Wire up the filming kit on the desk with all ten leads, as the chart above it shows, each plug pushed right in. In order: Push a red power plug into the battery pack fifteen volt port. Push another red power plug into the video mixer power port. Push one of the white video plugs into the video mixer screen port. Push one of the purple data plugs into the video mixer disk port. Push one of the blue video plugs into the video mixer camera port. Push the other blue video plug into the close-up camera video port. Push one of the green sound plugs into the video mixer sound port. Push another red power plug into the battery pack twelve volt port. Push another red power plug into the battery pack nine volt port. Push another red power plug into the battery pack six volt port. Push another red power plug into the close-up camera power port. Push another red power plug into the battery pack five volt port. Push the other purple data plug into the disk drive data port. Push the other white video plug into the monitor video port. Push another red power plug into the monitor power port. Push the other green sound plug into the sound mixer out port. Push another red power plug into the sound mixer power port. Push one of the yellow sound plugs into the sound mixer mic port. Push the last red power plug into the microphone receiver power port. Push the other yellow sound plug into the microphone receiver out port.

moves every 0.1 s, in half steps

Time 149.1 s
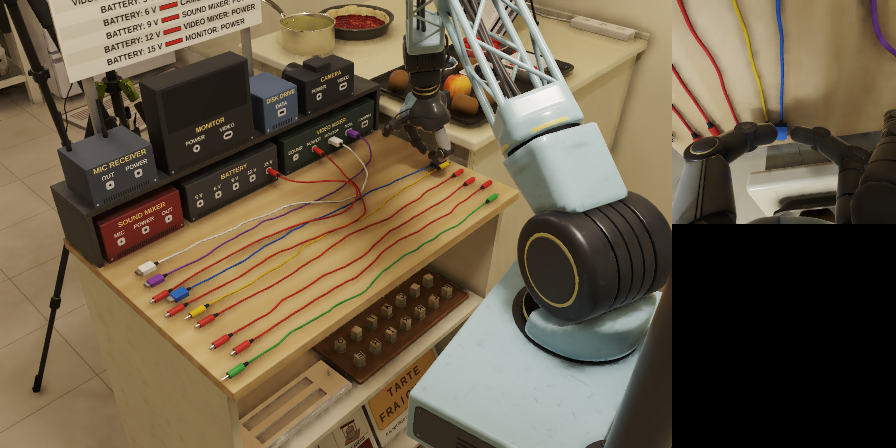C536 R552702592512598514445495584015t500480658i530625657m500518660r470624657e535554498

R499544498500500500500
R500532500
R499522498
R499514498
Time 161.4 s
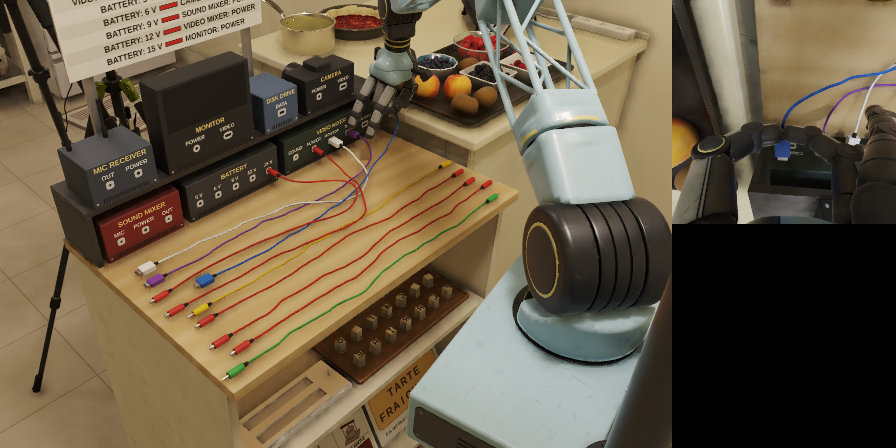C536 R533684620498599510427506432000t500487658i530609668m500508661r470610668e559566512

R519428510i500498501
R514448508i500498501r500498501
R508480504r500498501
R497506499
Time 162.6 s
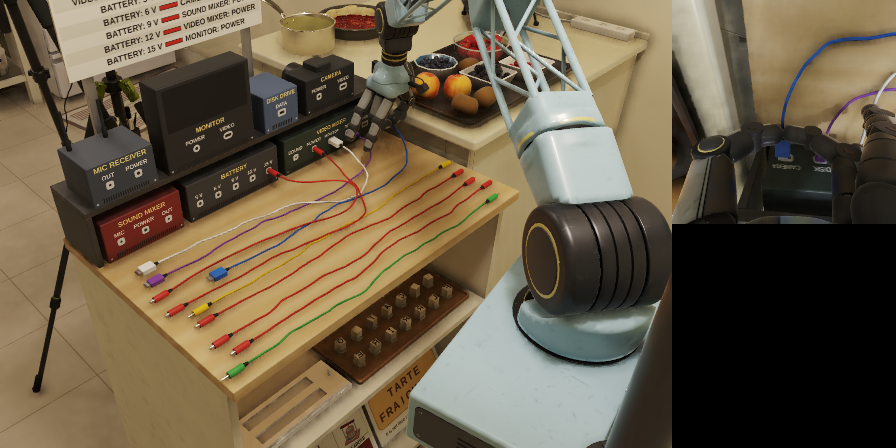C536 R531694619499600510427506432000t500487658i530606670m500508661r470607670e557569514

R495516498
R497512497
hold
R499504498
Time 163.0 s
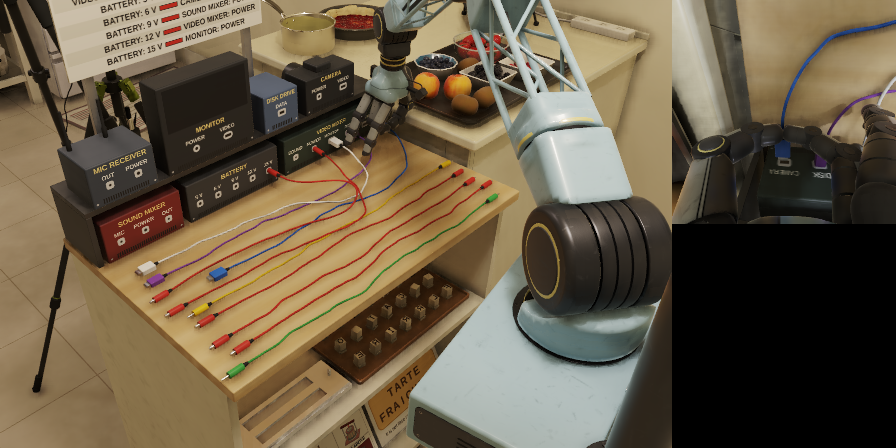C536 R530696618499600510427506432000t500487658i530606670m500508661r470607670e557570514

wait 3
R500500500
R500502500
hold
R499502498
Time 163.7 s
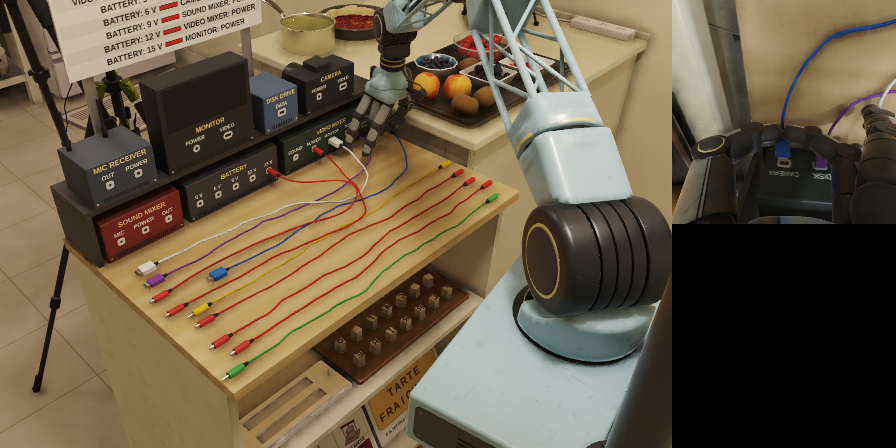C536 R530697618498600510427506432000t500487658i530606670m500508661r470607670e557571514

R499504498
hold
R500506500
R500504500
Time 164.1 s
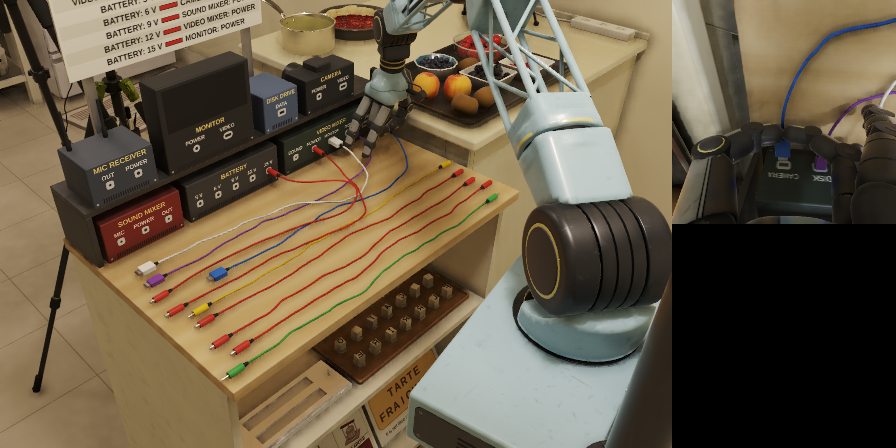C536 R530698618499600510427506432000t500487658i530606670m500508661r470607670e557571514

R499506498
R499504498
hold
R500500500
R500500500
hold
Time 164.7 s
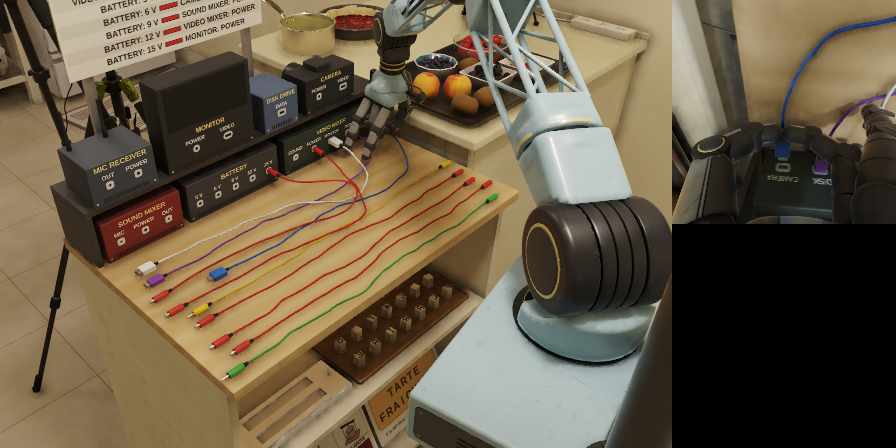C536 R530699618499600510427506432000t500487658i530606670m500508661r470607670e557572515

hold
Ri500499500r500499500
Ri500498501r500498501
Ri500497502m500494497r500497502
hold
Ri500499500m500495497r500499501
Rt500503499i500501499r500501499
Ri500503498r500502498
Ri500504498r500503498
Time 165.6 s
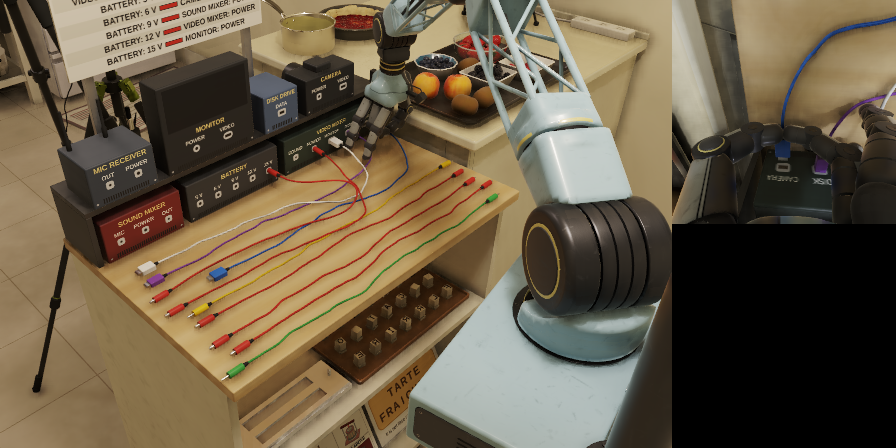C536 R530699618498600510427506432000t500487658i530604671m500508661r470604671e557572515

Rt500502499r500503498
Ri500503499m500495498r500503498
Ri500502499
hold
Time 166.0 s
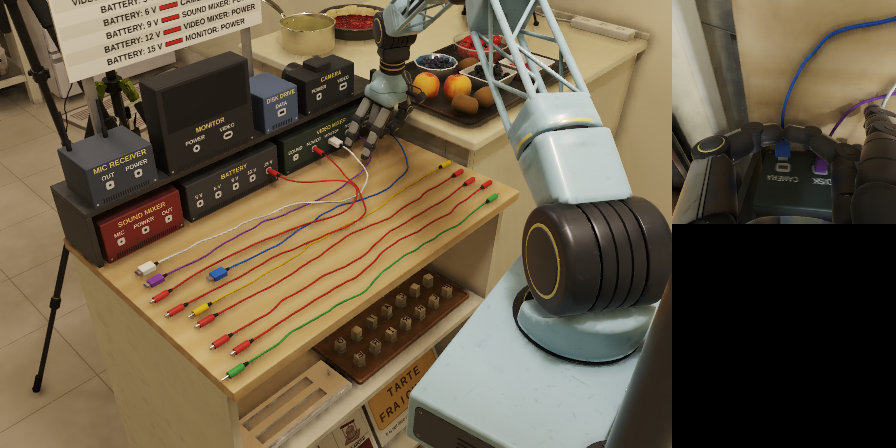C536 R530699618498600510427506432000t500487658i530609669m500508661r470608669e557572515

Rt500503498i500502498m500494496r500503499
Rt500504498i500503498r500504498
Ri500504497r500504497
Ri500504497r500504497
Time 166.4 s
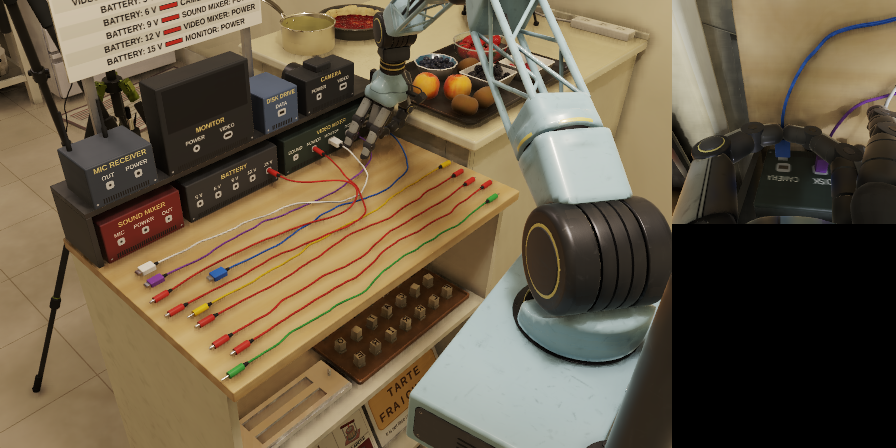C536 R530699618498600510427506432000t500487658i530611667m500508661r470610668e557572515

Rr500504497
Rr500504497
Ri500501499
hold
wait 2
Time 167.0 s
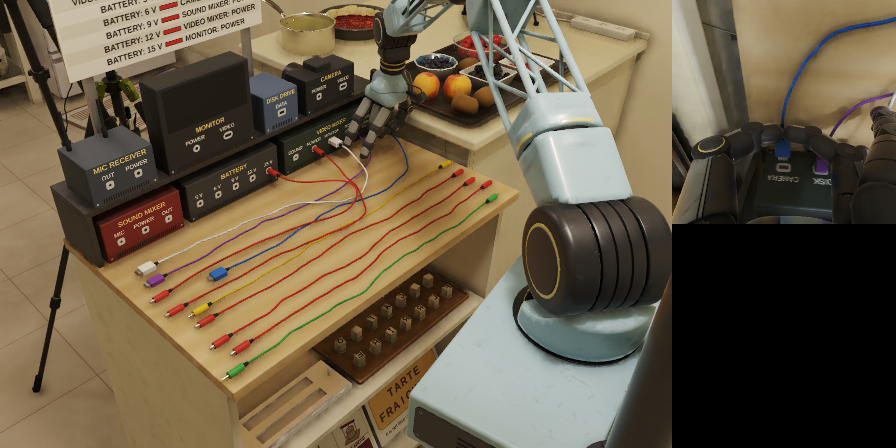C536 R530699618498600510427505432000t500487658i530614665m500508661r470612666e557572515

R500500500
R501500502r500502499
R503500503i500499501
R503500503i500498502r500500501
R505498502i500497502r500499501
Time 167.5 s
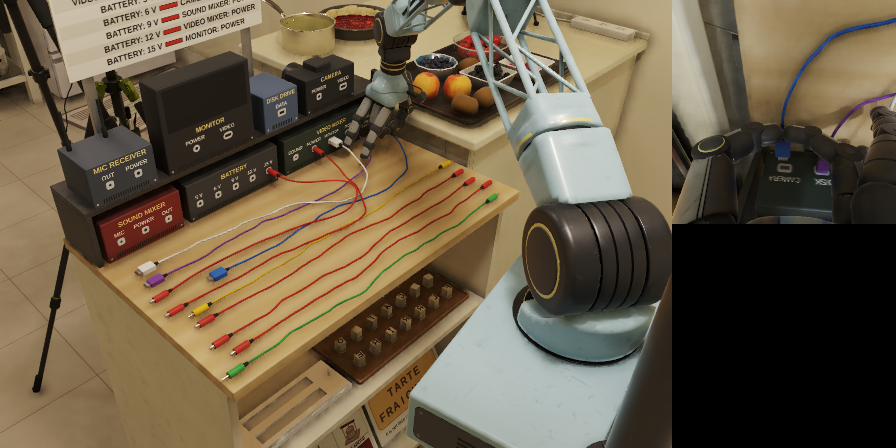C536 R530699618498600510427505432000t500487658i530614665m500508661r470613666e557572515

R506498504i500497502r500497502
R504498505i500497502r500498501
R506500504i500498502r500497501
Ri500497502r500498501
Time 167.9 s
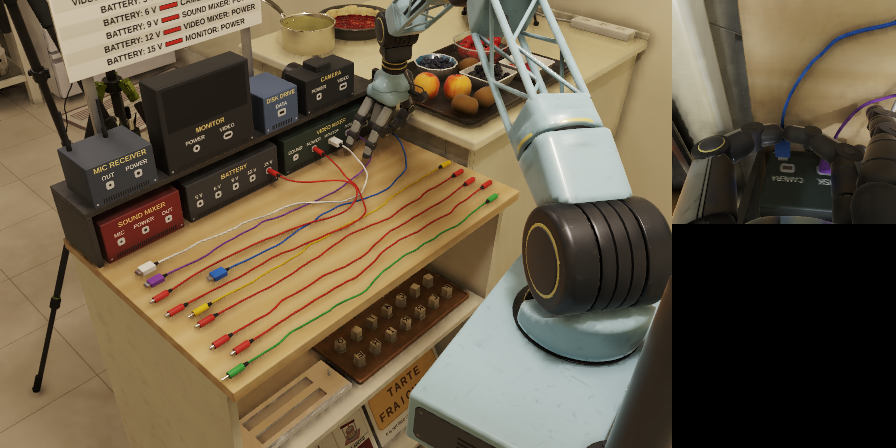C536 R531699619498600510427505432000t500487658i530611668m500508661r470610668e558573515

R505498502r500498501
Ri500498501r500498501
R501500502i500499501
R494500502i500499501r500499501
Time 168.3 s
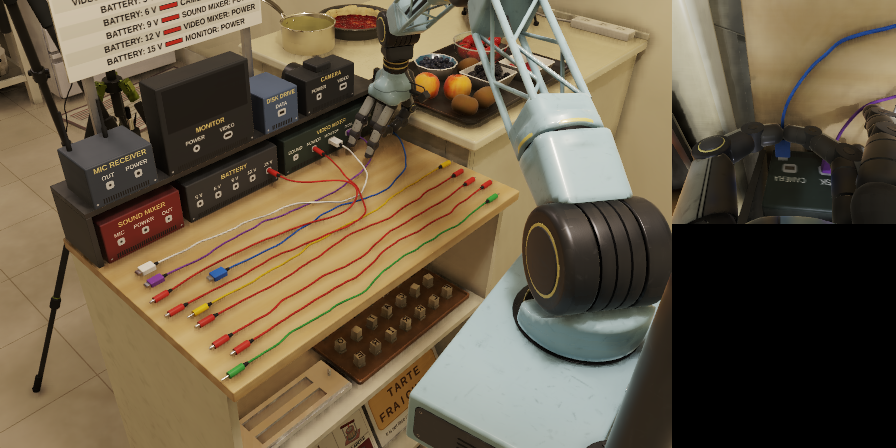C536 R532699620498600510427506432000t500487658i530608669m500508661r470608669e558573515

R489500506r500499501
R486502509
R487504511
R487502511
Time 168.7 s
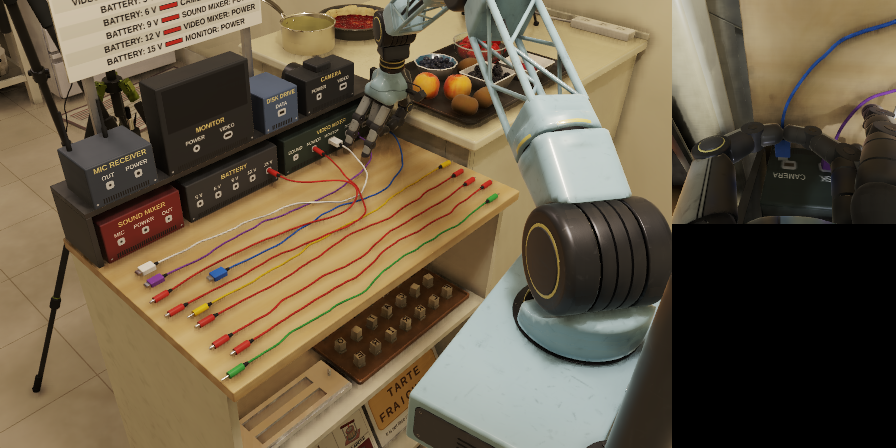C536 R530699621498600510427506432000t500487658i530607670m500508661r470607670e557575516

R487500511
R491500505
R496500499
R495500493
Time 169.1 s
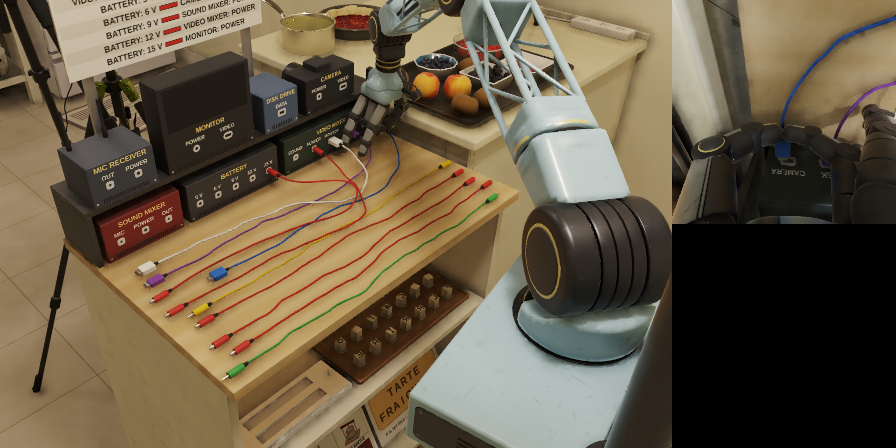C536 R528699623499600510427505432000t500487658i530607670m500508661r470606670e555577517

R491498493
R491500493
R494500496
R493502498
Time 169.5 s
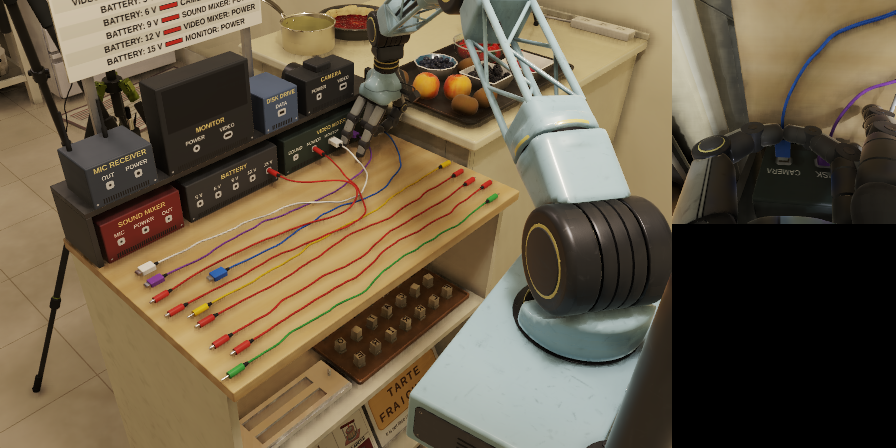C536 R526699621498600510427505432000t500487658i530607670m500508661r470604672e555576516

R492504503
R491506505
R493504505
R493504505
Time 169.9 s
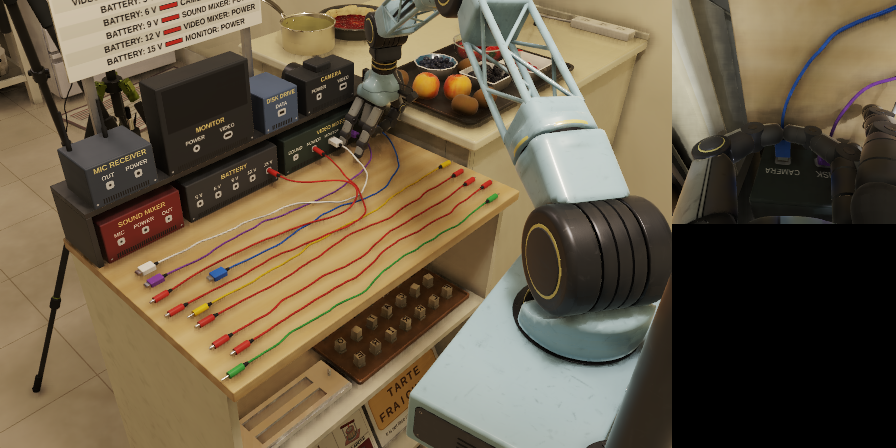C536 R525700622498600510427505432000t500487658i530607670m500508661r470603672e554578517

R491506505
R492506507
R492502507
R493496505503498501500i500498501m500493496r500501500
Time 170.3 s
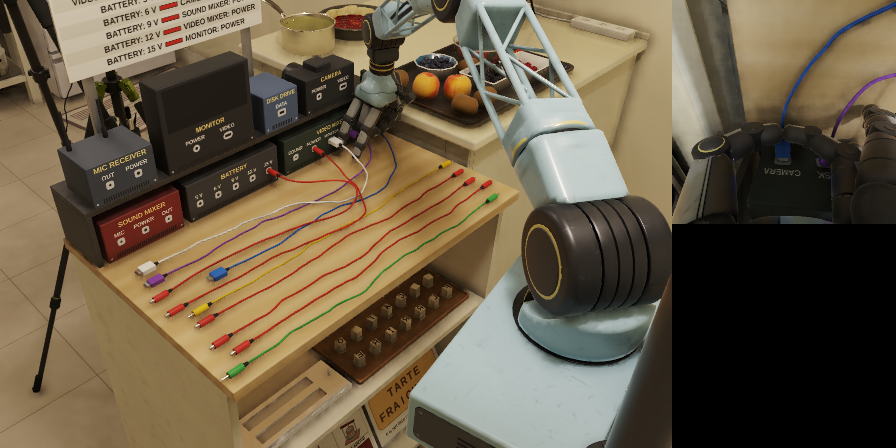C536 R524701624499600509427505432000t500487658i530607670m500508661r470604672e553580518

R492494503503496503500t500504497i500496502m500492495r500497501
R492490503504494505500t500505497i500495503r500495503
R491490503504494505500i500494503r500494503
R491490505i500494503r500495503
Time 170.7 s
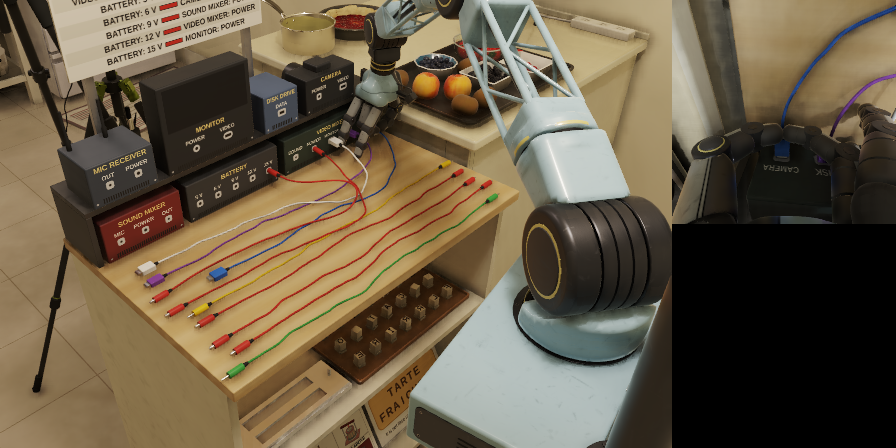C536 R524701624496599511429505430000t500487658i530603673m500508661r470601674e555578517

R493494505503498501500
Ri500495502r500497501
hold
hold
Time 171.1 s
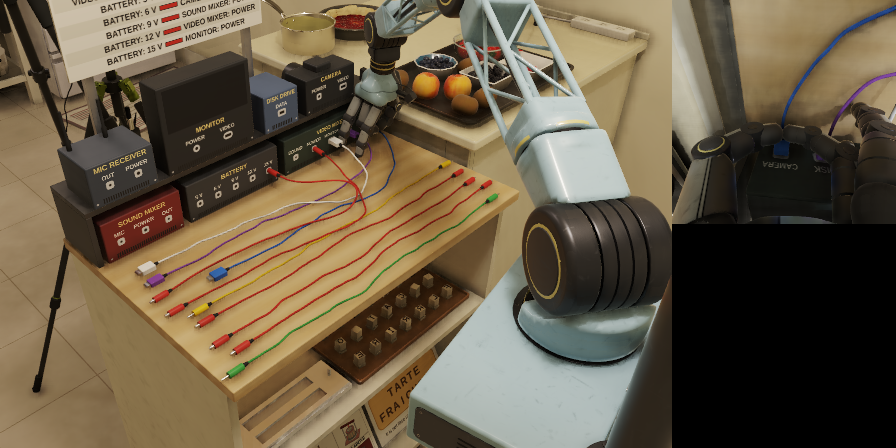C536 R523700624496599512429506429000t500487659i530596676m500508661r470595676e555578517

R493494505503496503500
R490490508507494506500
R489490510507494506500
R487492511504496505500
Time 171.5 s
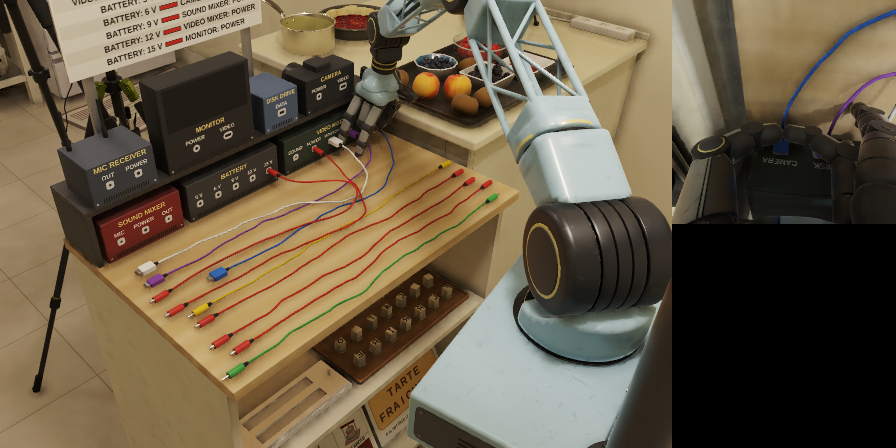C536 R523700625493599515431505428000t500487659i530595676m500508661r470595676e557577517

R487494511
hold
R489496510
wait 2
R493496505
